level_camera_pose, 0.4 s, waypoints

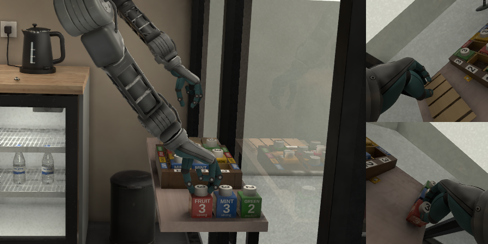R 67 510 1486, 8 100 1, 99 -9 12, 29, tips 15 24 124, 24 68 125, 6 69 125, -10 40 66. L 35 418 2132, 0 100 0, -100 0 9, 20, tips 15 -29 124, 24 -64 125, 6 -64 125, -10 -40 66. Base. Camera 582, 1 22 97, 100 -4 0
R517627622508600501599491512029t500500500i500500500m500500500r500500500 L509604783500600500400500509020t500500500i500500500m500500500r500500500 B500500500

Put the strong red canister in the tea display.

R517625622509600501599491512013t501514497i499494499m500493498r500500495
